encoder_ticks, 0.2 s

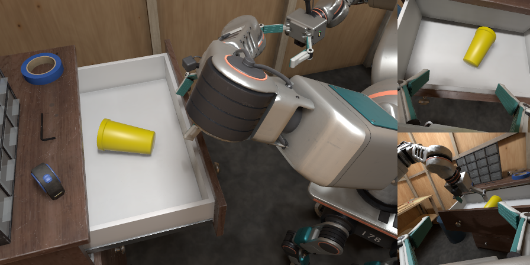R joints 75 44 -69 143 30 -33 -122, 474 52 255, 34 94 -7, 93 -34 -9, 144. L joints -31 141 54 127 -131 98 94, 594 292 166, 41 34 -85, 64 -77 0, 144. Torso joints 135. Camera 244 809 860, 32 -54 -78, -86 -50 0
2903,2548,1263,3672,2393,1670,664,144,1700,3656,2664,3493,552,3163,3115,144,135

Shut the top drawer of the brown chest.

2906,2548,1263,3672,2395,1668,664,144,1658,3719,2713,3572,530,3254,3255,144,134
